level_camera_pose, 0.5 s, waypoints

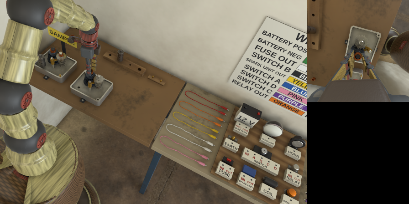R -140 1036 889, 0 100 0, -17 0 -99, 25. Base. Camera 1169, 13 81 57, 99 -16 0
R465759472500600500483500401025 B500500500

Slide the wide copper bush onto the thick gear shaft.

R465762472500600500483500401000
